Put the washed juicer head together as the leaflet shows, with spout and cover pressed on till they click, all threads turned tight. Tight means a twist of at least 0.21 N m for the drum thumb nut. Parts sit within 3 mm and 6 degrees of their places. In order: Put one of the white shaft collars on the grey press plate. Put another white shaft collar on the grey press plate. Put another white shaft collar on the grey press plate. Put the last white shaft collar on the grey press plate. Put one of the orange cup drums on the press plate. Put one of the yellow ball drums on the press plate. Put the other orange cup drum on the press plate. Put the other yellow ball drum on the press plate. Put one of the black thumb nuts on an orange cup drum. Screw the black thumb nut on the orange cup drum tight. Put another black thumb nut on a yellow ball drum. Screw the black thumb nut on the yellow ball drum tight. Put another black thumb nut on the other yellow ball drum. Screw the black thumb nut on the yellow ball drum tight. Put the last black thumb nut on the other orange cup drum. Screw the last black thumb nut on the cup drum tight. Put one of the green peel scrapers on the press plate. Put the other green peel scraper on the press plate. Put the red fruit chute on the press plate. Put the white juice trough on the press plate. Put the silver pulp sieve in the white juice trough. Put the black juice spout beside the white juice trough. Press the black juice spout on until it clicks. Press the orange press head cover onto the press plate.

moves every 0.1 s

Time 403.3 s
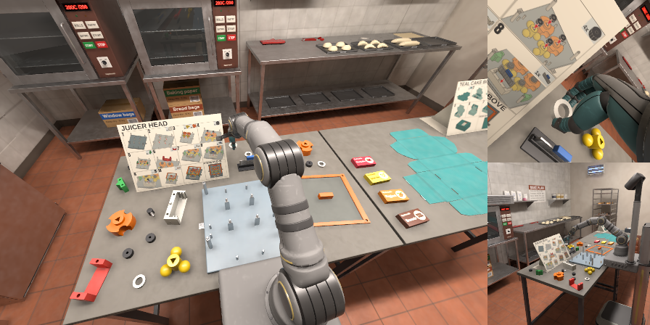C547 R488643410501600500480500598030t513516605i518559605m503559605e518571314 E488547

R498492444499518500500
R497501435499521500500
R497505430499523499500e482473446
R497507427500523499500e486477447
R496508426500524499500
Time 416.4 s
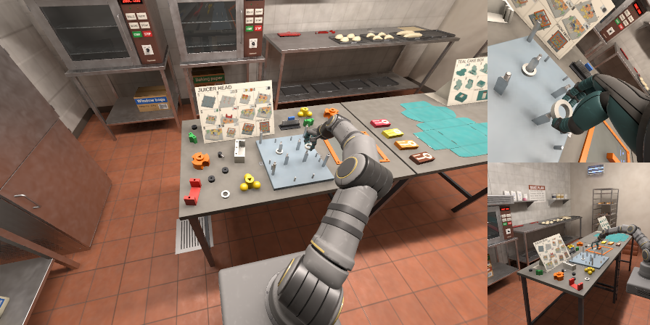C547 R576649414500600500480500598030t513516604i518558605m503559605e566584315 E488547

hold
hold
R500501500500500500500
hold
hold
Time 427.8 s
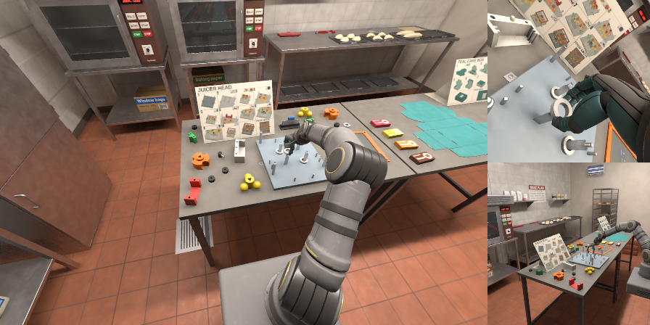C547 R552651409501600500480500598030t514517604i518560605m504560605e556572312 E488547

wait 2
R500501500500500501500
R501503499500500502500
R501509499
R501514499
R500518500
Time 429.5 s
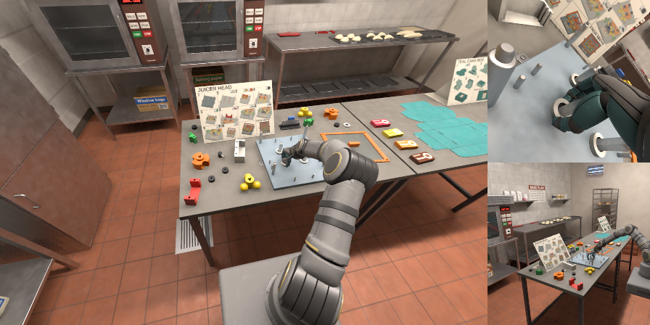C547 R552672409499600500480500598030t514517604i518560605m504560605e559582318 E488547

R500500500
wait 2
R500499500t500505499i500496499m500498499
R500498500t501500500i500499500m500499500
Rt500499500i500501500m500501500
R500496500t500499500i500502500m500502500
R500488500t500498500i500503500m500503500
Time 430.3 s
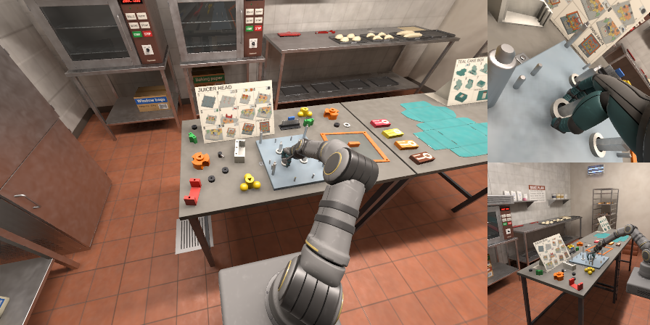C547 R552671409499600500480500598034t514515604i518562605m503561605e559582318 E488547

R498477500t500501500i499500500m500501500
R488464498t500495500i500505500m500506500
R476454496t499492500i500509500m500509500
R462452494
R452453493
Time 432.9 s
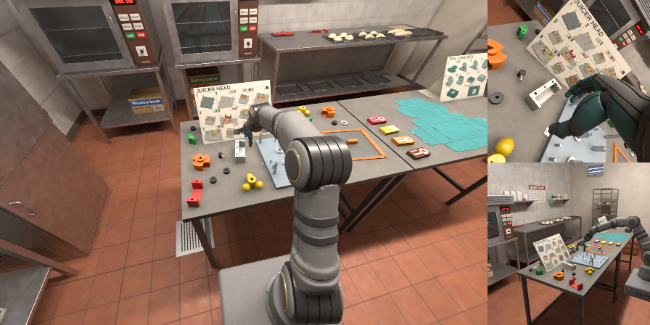C547 R505629402500600500480500598052t513507604i518572605m503571605e531560304 E488547

B502526481
B503530478
B503534476
B503537473
B503540471
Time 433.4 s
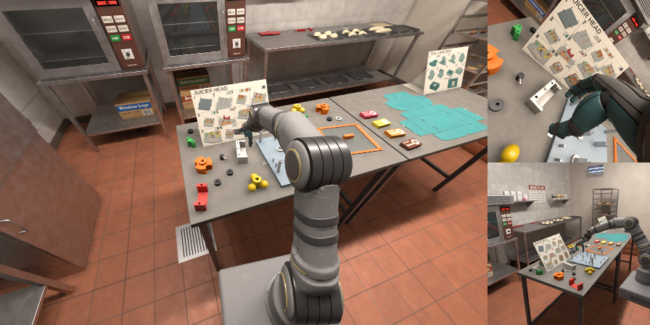C547 R506629402500600500480500598052t513507604i518572605m503571605e532560304 E488547

B504543469
B504546467
B505549464
B505552462
B505555460
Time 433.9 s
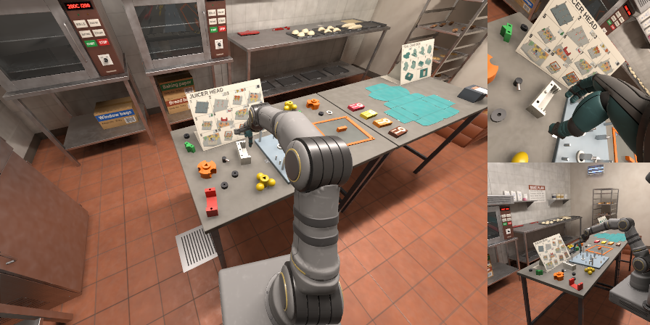C547 R505629402500600500480500598052t513507604i518572605m503571605e533560304 E488547

B505557458
B506559456
B507562455
R500500501 B507565454
B507567452
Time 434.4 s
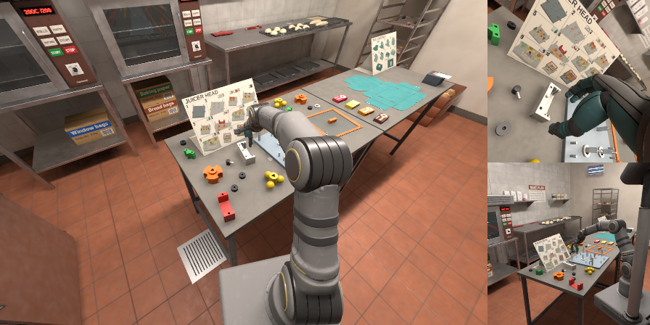C547 R505629402500600500480500598052t513507604i518572605m503571605e533560304 E488547

B507568450
B508569449
B508571448
B508573447
B508575445
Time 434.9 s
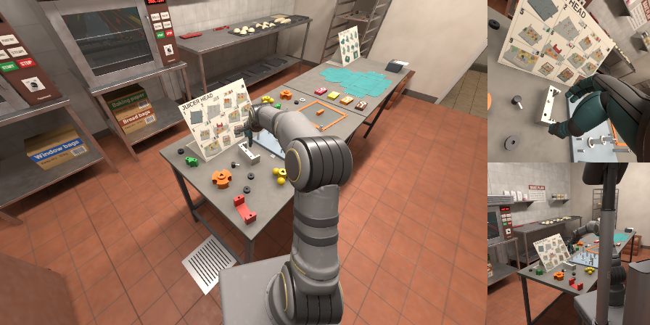C547 R505629402500600500480500598052t513507604i518572605m503571605e534560304 E488547

B508576445
B508577444
B509577444
B509578443
B509578443
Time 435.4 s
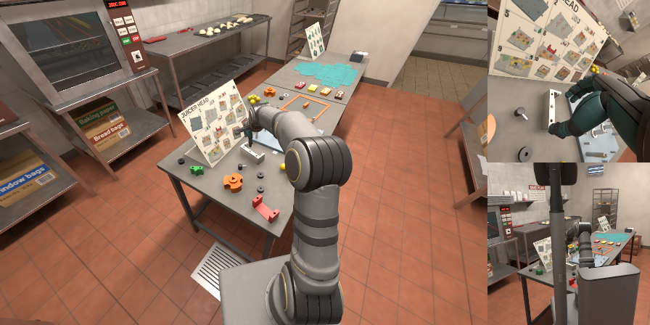C547 R505629402500600500480500598052t513507604i518572605m503571605e534560304 E488547

B509579442
B509579442
B509579442
B509579443
B509579443
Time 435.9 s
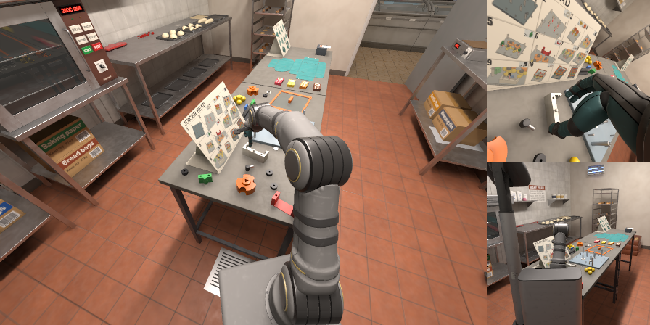C547 R505629402500600500480500598052t513507604i518572605m503571605e534560305 E488547

B509578443
B509577444
B509576444
B508575445
B508574446
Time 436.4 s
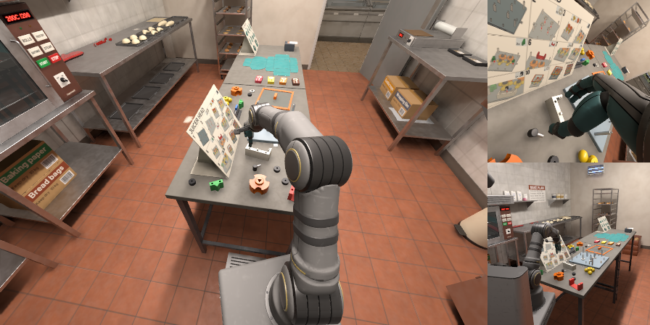C547 R506629402500600500480500598052t513507604i518572605m503571605e534560304 E488547

B508573447
B508571448
B507569449
B507568450
B507566452
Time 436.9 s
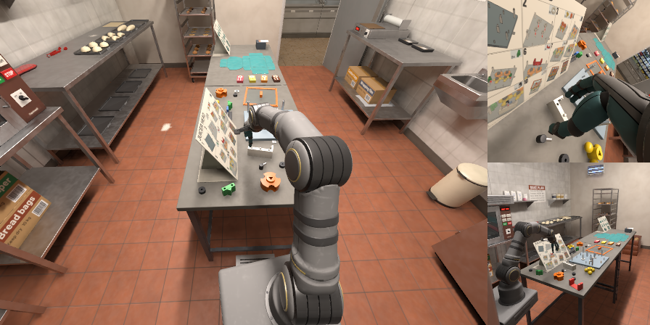C547 R505629402500600500480500598052t513507604i518572605m503571605e533560304 E488547

B507564454
B506561455
B506559457
B506557459
B505554461
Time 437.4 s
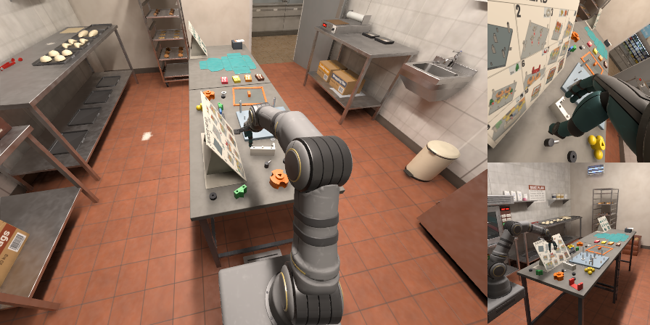C547 R506629402500600500480500598052t513507604i518572605m503571605e533560304 E488547

B505551462
B504548465
B504546467
B504543469
B504540471
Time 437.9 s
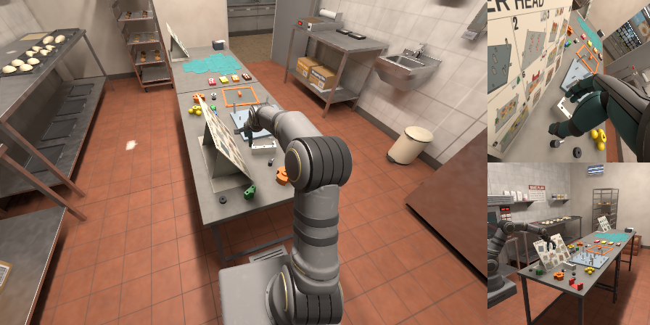C547 R506629402500600500480500598052t513507604i518572605m503571605e533560304 E488547

B503536474
B502532476
B502529479
B502526481
B502523484
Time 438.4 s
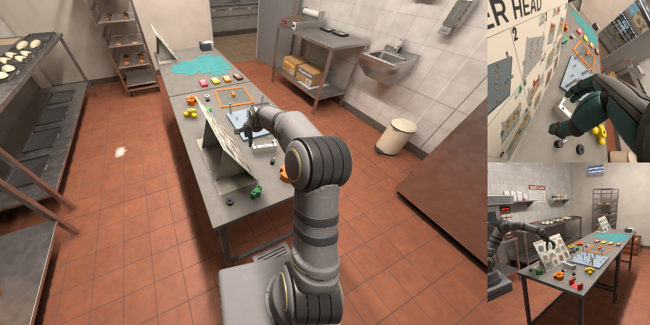C547 R506629402500600500480500598052t513507604i518572605m503571605e532560304 E488547

B502519486
B501515489
B501511491
B500508494
hold
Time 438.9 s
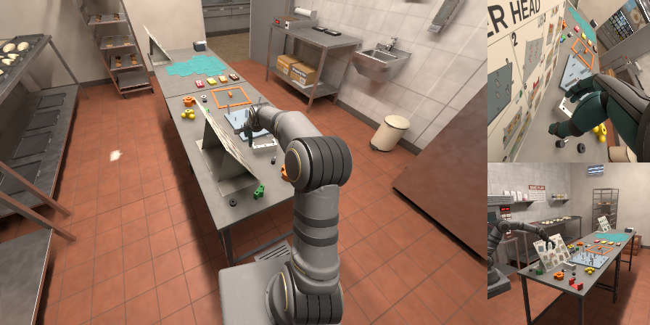C547 R506629402500600500480500598052t513507604i518572605m503571605e531560304 E488547

B500503498
B501505495
B501512488
B501518482
B501525475
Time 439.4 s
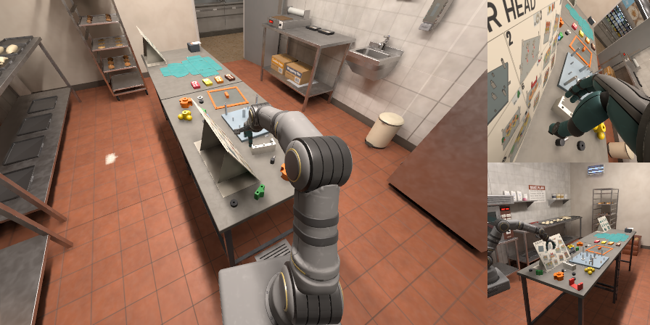C547 R505629402500600500480500598052t513507604i518572605m503571605e531560304 E488547

B502531469
B503537463
B504542458
B504548453
B505553448
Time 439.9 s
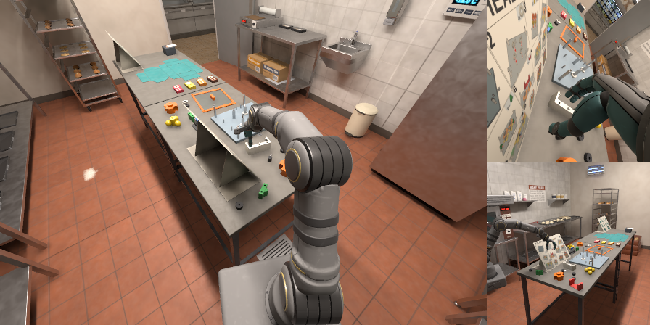C547 R505629402500600500480500598052t513507604i518572605m503571605e532560304 E488547

B506557443
B507561438
B507564435
B507568432
B507570429
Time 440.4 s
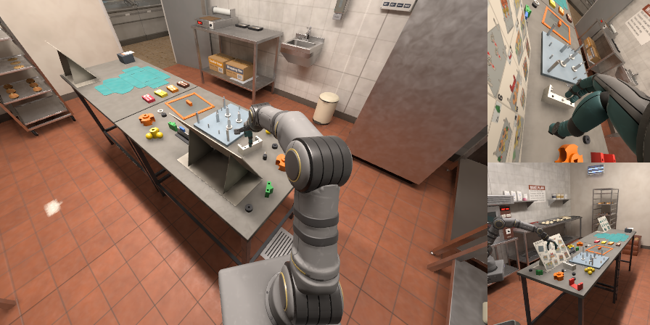C547 R505629402500600500480500598052t513507604i518572605m503571605e533560305 E488547

B508573427
B509574426
B509575424
B509576424
B509576424
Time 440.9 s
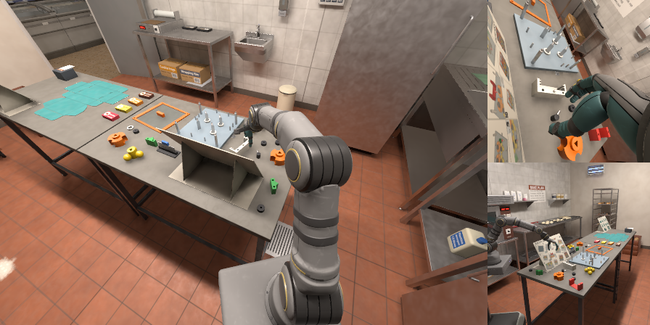C547 R505629402500600500480500598052t513507604i518572605m503571605e533560305 E488547

B509575424
B508574425
B508573427
B508570430
B507567433
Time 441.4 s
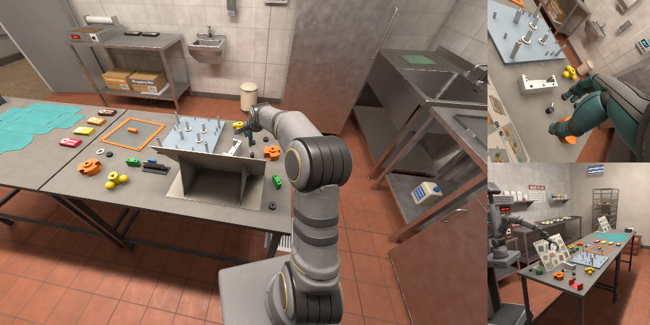C547 R506629402500600500480500598052t513507604i518572605m503571605e533560305 E488547

B507564436
B506561439
B506556443
B505552448
B504547453
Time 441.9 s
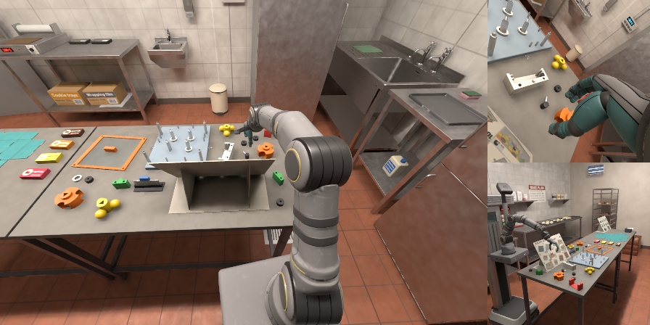C547 R506629402500600500480500598052t513507604i518572605m503571605e533560304 E488547

B503542458
B503536464
B503530470
B502524476
B501518482
